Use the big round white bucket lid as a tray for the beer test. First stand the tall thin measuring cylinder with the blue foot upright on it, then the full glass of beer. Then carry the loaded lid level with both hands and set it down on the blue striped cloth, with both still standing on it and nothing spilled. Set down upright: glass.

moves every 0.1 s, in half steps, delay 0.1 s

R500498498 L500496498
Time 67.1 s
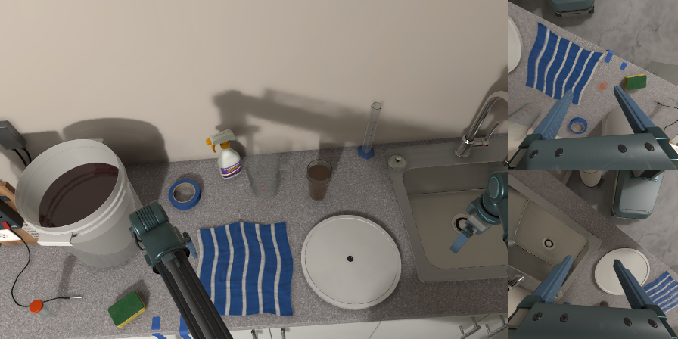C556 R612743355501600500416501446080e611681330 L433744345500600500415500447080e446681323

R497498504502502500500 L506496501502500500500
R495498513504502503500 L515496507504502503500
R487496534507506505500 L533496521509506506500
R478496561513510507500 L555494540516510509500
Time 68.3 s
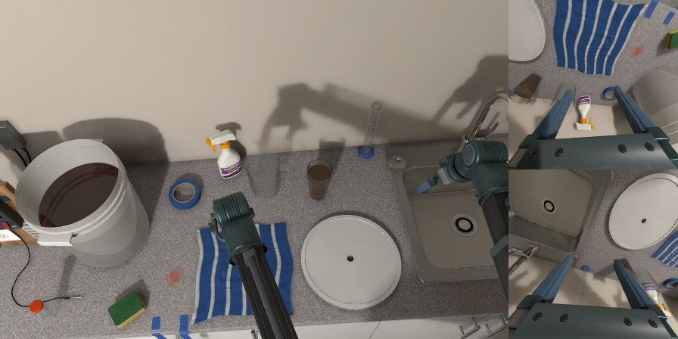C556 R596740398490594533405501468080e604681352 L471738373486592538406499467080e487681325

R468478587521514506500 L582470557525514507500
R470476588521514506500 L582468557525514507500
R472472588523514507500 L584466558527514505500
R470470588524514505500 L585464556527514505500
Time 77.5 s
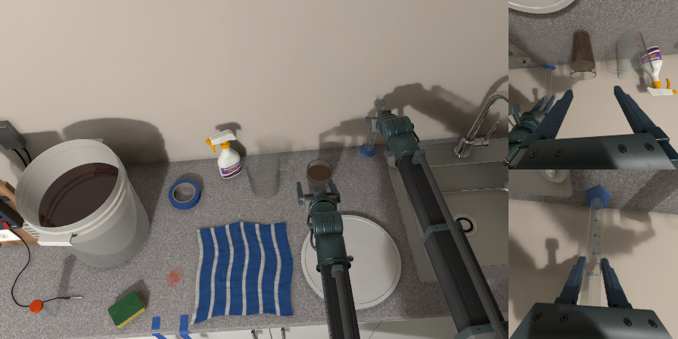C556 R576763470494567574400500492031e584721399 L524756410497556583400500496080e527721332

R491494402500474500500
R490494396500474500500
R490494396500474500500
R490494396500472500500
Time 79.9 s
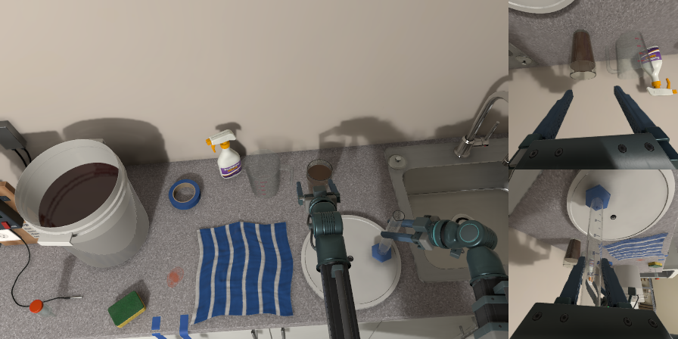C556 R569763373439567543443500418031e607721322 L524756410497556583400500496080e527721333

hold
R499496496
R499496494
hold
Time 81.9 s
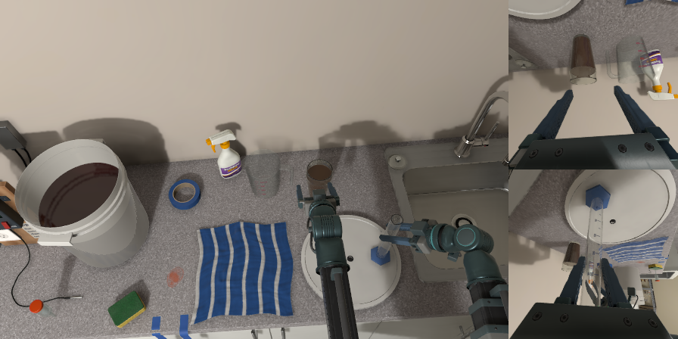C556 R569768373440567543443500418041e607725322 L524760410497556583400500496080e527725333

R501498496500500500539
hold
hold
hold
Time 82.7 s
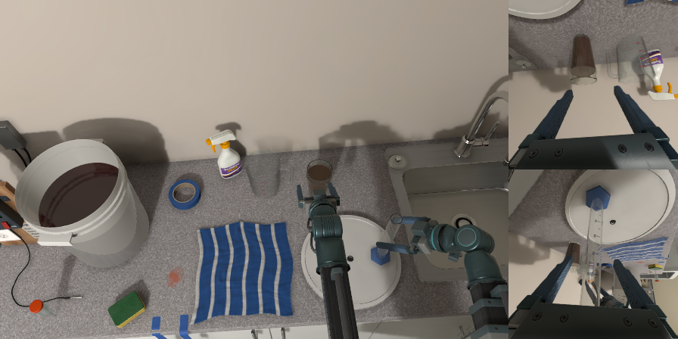C556 R570768372440567543443500418080e608725321 L525761410496556583400500496080e527725333

R544496466 L518498510500490500500
R559492461504500503500 L524498513500486500500
R564482466505500507500 L528498514500484500500
R561474480508502512500 L526500511500484500500
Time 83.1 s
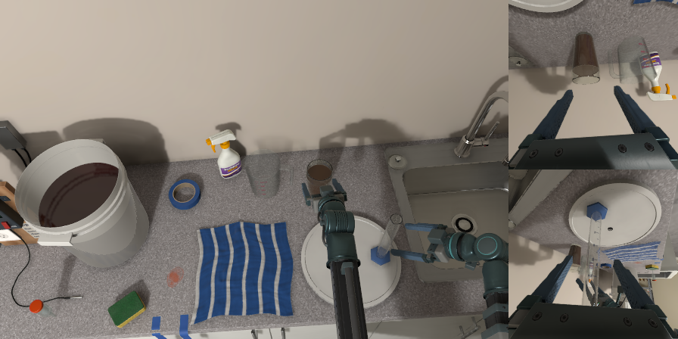C556 R581766366438565544443500418080e617725314 L530761413489557582401500486080e536725337

R552468494511502515500 L522500511498486500500
R535470501510502512500 L515500507498490500500
R520478502507502507500 L507498504
R507488497 L502496498500498500500
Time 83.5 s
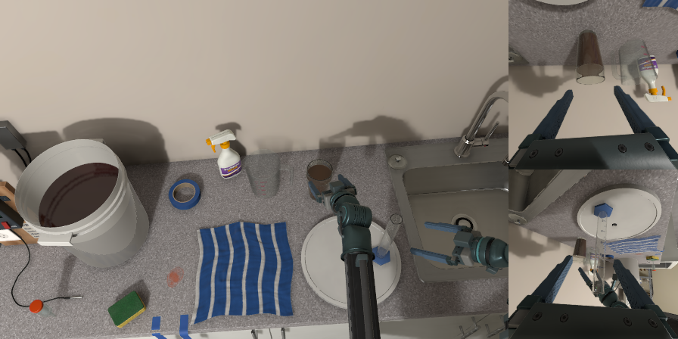C556 R590761366433556549441500419080e626725311 L533762415483557580402500479080e542725340

R501494496
R498496498500500500500
L498496498
hold
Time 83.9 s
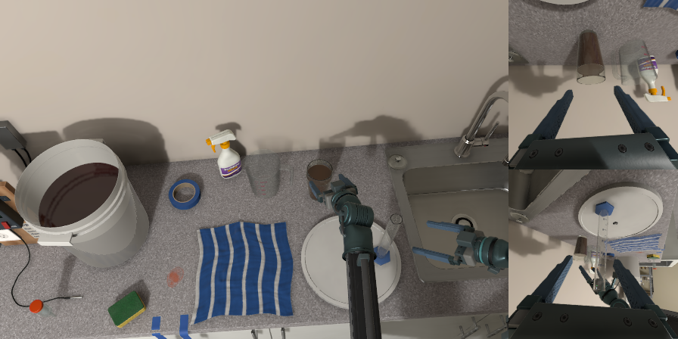C556 R590761366433556549441500419080e626725311 L533762415482557580402500478080e542725340

hold
hold
hold
R499496496
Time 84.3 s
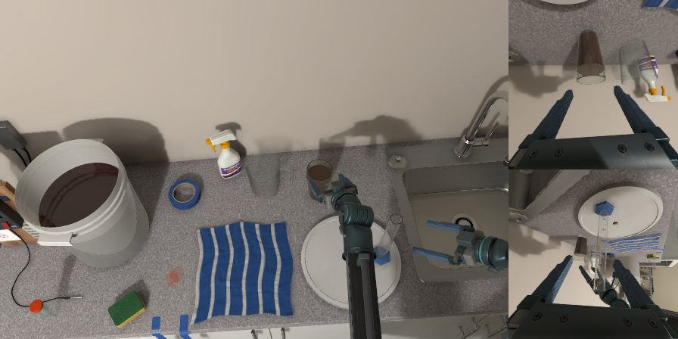C556 R590761366433556549441500419080e626725311 L533762415482557580402500478080e542725340

hold
hold
hold
R498500498 L500498498
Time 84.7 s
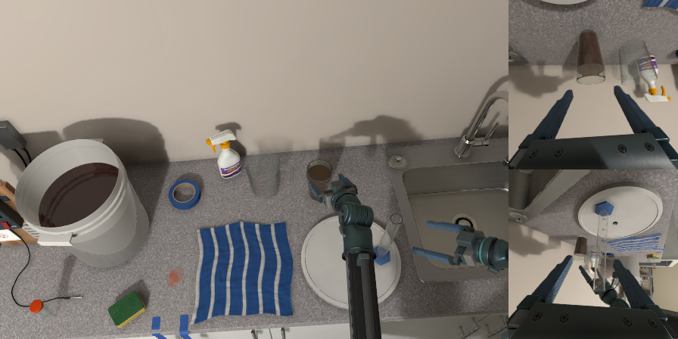C556 R590761366433556549441500419080e626725311 L533762415482557580402500478080e542725340

R498508498e500510500 L500508498e500510500
R498520498e502524500 L499520496e500524500
R500534498e502536500 L499534496e500536500
R501544496e500542502 L498544498e500542502
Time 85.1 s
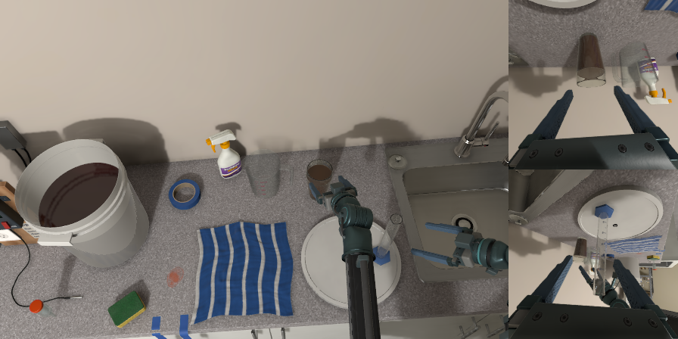C556 R590765366433556549441500419080e626730311 L533766415482557580402500478080e542730340

R499552496e498544502 L500552498e499544506
R498550498e497544504 L498550498e499544504
R498548498e500544502 L498548498e500544502
R500548498e500544502 L499548496e500544502
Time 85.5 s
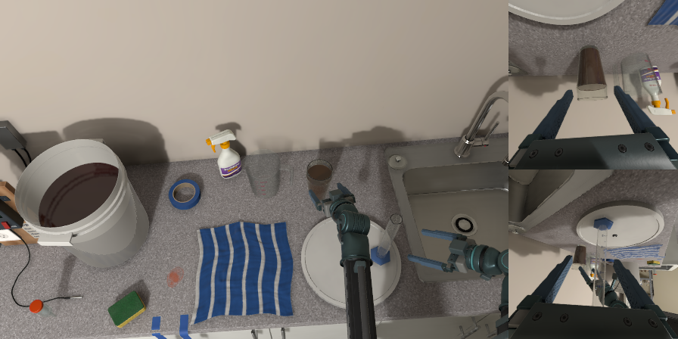C556 R590776366434557548441500419080e626740311 L533777415482559579402500478080e542740341

R499546496e500544500 L501546496e500544500
R499548496e500544500 L500546498e500544502
R498546498e500544500 L498546498e500544500
R500544498e500544502 L498546498e500544500
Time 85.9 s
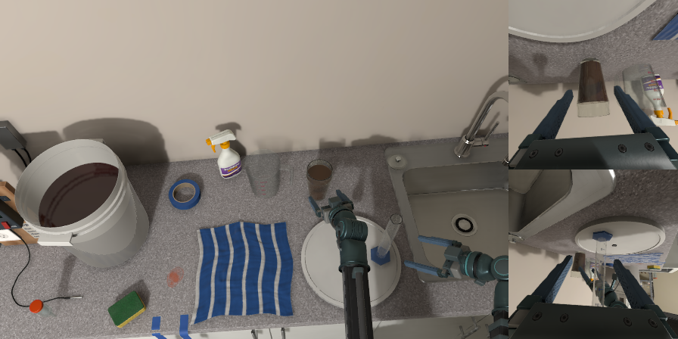C556 R590786366434557548441500419080e626750311 L533787415482559579402500478080e542750341

R500546498e500544502 L499546496e500544500
R499546496e500544502 L501546496e500544500
R498546498e500544500 L500546498e500544500
R498542498e502544500 L498542498e500544500
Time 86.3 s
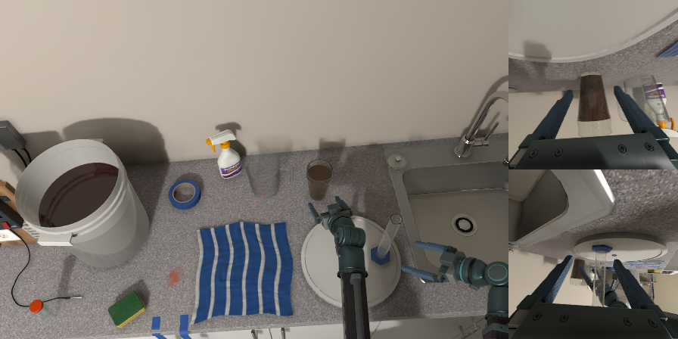C556 R590796366434557548441500419080e626760311 L534797415482559579402500478080e542760341

R500534498e502544498 L498532498e501544494
R501520496e502530498 L498520498e501530496
R499506496e500512500 Le500512498
hold
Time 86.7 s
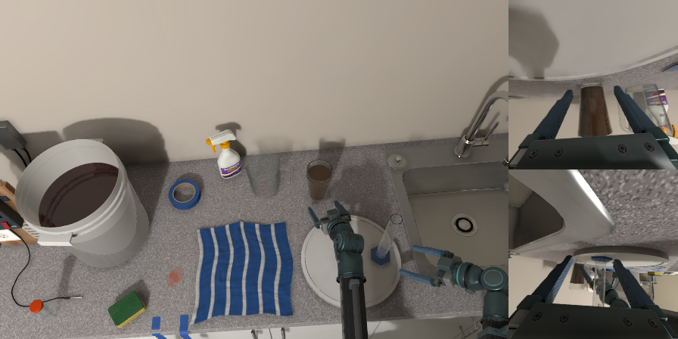C556 R590802366433556549441500419080e626766311 L533803415482557580402500478080e542766340

R498496498
hold
hold
L499498506
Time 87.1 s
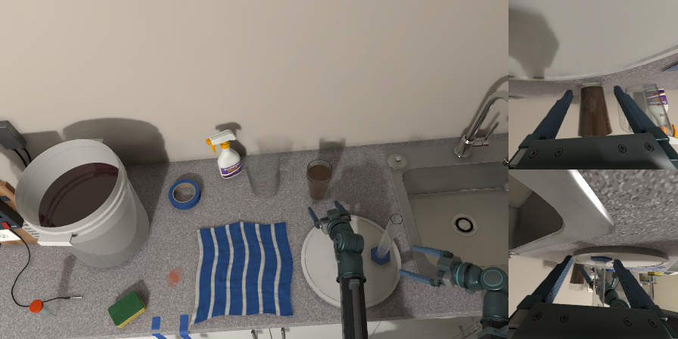C556 R590802366433556549441500419080e626766311 L533802415482557580402500478080e542766340

L498498518
L497496534
L497496544
L494496550
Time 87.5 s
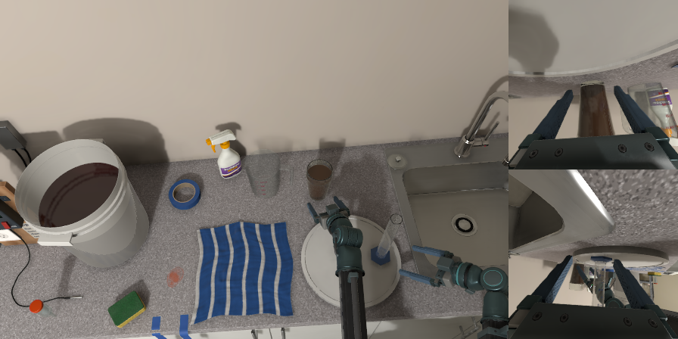C556 R590802366433556549441500419080e626766311 L533803422482557580402500478080e542766347

L490496549
L489496545
L490496539
L492496529
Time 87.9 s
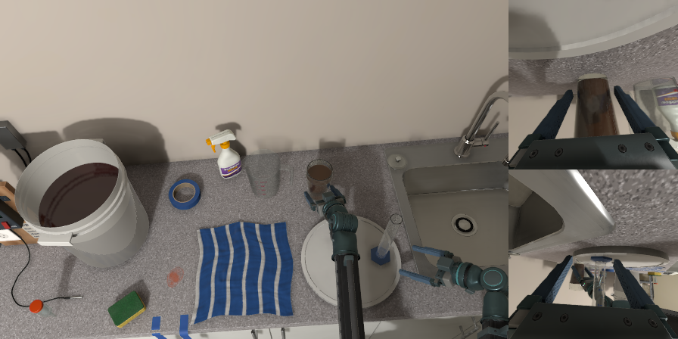C556 R590802366433556549441500419080e626766311 L531803433482557580402500478080e540766358

L494496521
L496494511
hold
L498496498
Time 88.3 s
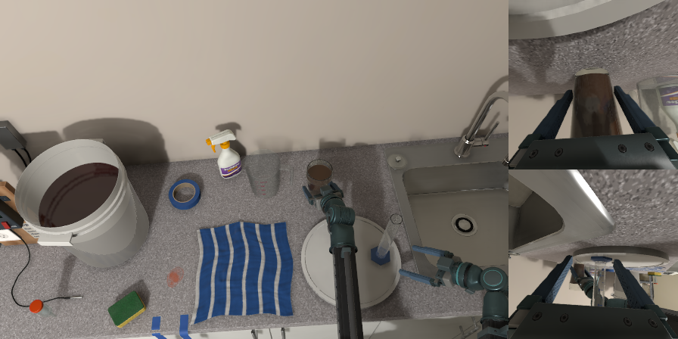C556 R590802366433556549441500419080e626766311 L530803436482557580402500478080e540766361

L498496498500500500460
L498496498500500500460
L500496498500500500460
hold
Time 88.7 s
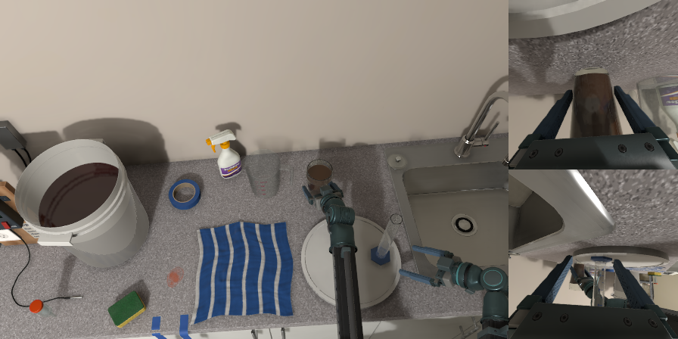C556 R590802366433556549441500419080e626766311 L530803436482557580402500478072e540766361

L500496498502500500460
L500496498502500500490
L500496498502500500490
L498496498502500500490
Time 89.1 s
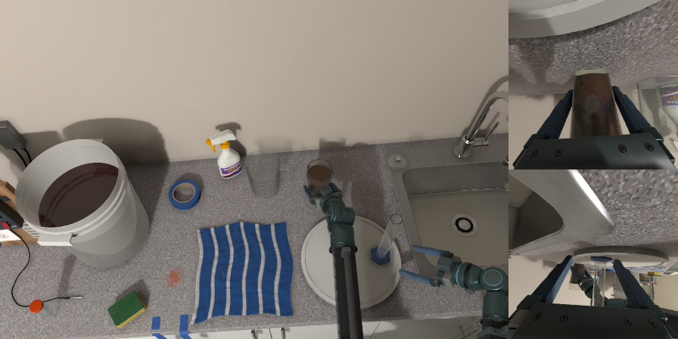C556 R590802366433556549441500419080e626766311 L530803436482557580402500478072e540766361

hold
hold
hold
hold
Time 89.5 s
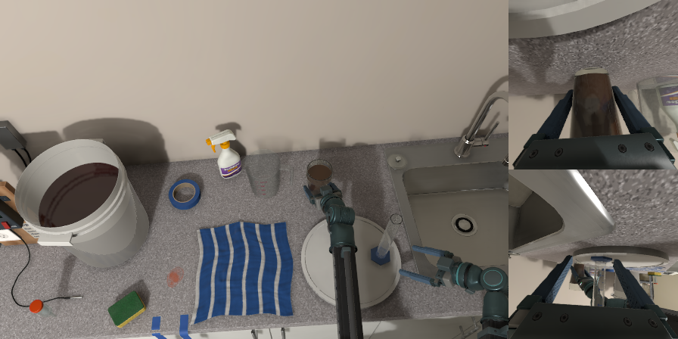C556 R590802366433556549441500419080e626766311 L530803436482557580402500478072e540766361

R500492498 L500492498
R500480498e502484500 L500480498e500484498
R499464496e500470500 L501462496e500470498
R499456494e500460500 L499454494e498460498
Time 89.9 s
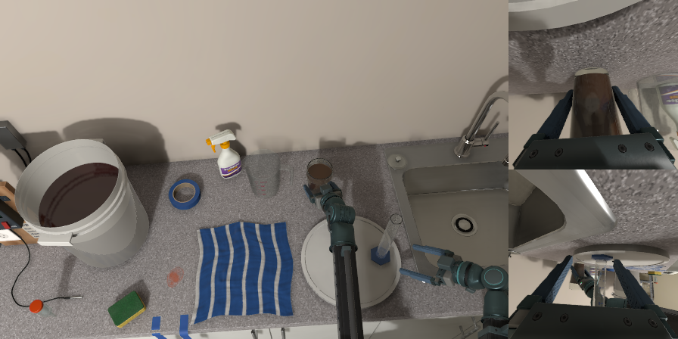C556 R590799366433556549441500419080e626763311 L530800437482557580402500478072e540763361

R499460496e500466502 L499456494e499466496
R500476498e500480502 L499472496e498480500
hold
hold
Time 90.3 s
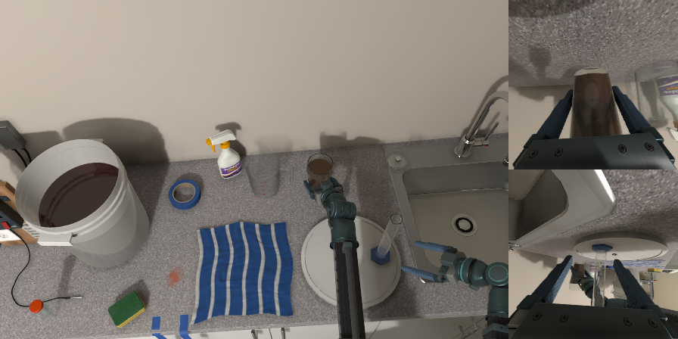C556 R590794366433556549441500419080e626758311 L530794436482557580402500478072e540758361

hold
hold
L502494492
L502494488
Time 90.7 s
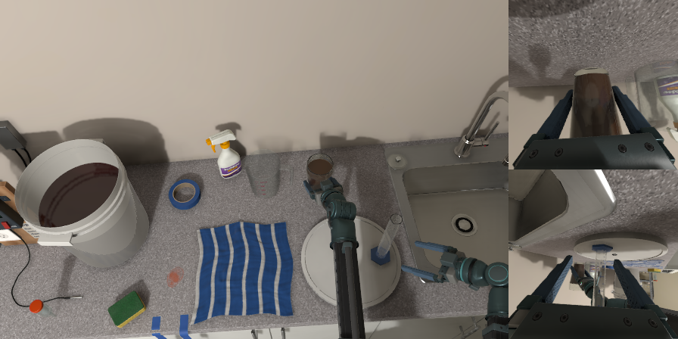C556 R590794366433556549441500419080e626758311 L530795436482557580402500478072e540758361

L504494478
L507494467500502500500
L510494451
L513492437500502500500
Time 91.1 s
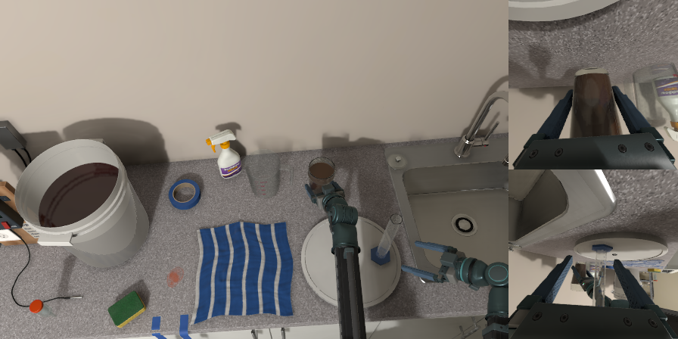C556 R590794366433556549441500419080e626758311 L532795430483557580402500479072e541758355

L517494426500502500500
L518494420
L519494416500504500500
L516494418
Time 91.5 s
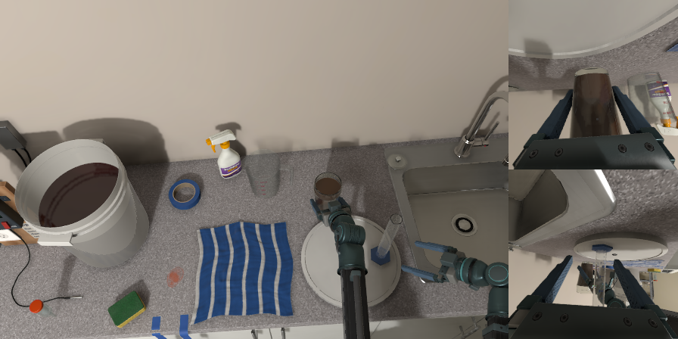C556 R590794366433556549441500419080e626758311 L535794414484557581402500481072e543758338

L516494418500502498500
L518496418500502498500
L518496418500504500500
L516496422
